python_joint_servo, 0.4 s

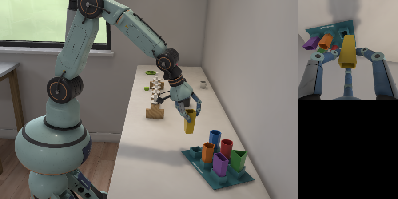R joints 13 8 112 14 28 -94, 502 -98 177, 41 -1 -91, 31 94 13, 36, tips 0 -27 146, 24 13 146, -20 12 146. Torso joints 252. Base. Camera 347 -1156 673, -1 93 -38, 100 3 3
arm.servo_j([0.232, 0.146, 1.948, 0.246, 0.487, -1.639])
arm.gripper.move(0.036)
arm.move_thumb(0.000, -0.027, 0.146)
arm.move_index(0.024, 0.013, 0.146)
arm.move_middle(-0.020, 0.012, 0.146)
torso.move(0.252)
base.move(0.000, 0.000, 0.000)

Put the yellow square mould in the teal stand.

arm.servo_j([0.319, 0.251, 1.750, 0.412, 0.662, -2.023])
arm.gripper.move(0.021)
arm.move_thumb(0.000, -0.018, 0.143)
arm.move_index(0.015, 0.004, 0.142)
arm.move_middle(-0.016, 0.010, 0.144)
